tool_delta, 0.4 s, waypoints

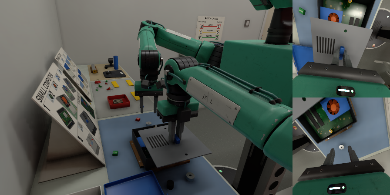R 14 335 639, 1 100 -1, -100 1 -2, 44. L 94 322 438, 0 100 0, 94 0 33, 13. Base. Camera 430, 1 40 92, 100 -1 0

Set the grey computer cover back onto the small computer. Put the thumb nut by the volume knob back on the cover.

R470499525500500550501 L578500510500499499487 B500500499
